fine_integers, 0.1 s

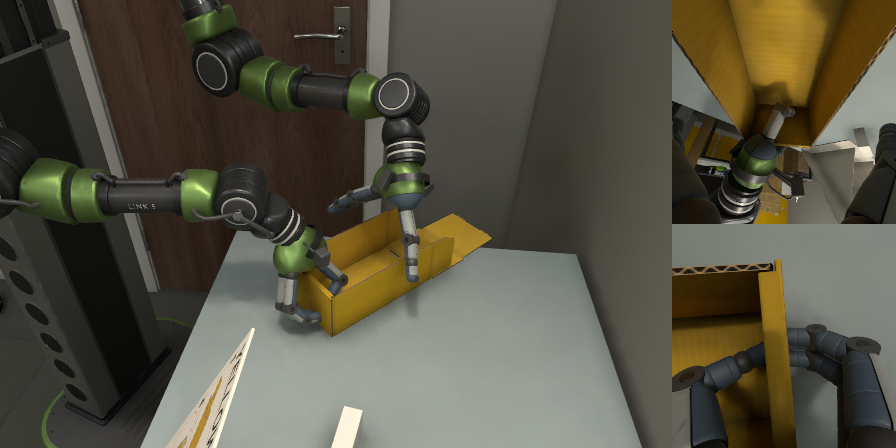R 530 -58 833, 37 -30 -88, -46 -88 10, 4, tips 0 -17 128, 12 5 130, -12 5 130. L 571 55 914, -27 -40 -88, 86 -51 -3, 126, tips 0 100 129, 12 -102 129, -12 -100 130. Base. Camera 818 -578 1476, -35 72 -61, 90 43 -1
52998,-5783,83316,27801,-6512,6521,439,0,-1653,12769,1151,537,12989,-1152,456,12964,57105,5486,91408,24673,14146,-6525,12610,0,10032,12915,1152,-10197,12883,-1151,-9983,13050,0,0,0

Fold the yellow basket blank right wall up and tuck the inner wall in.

53367,-6016,83318,27565,-6085,6899,0,0,-1111,12502,1151,-129,12658,-1152,-125,12653,57511,5889,94058,25374,13204,-6775,12610,0,10294,12768,1151,-10231,12847,-1152,-10177,12906,12,10,4
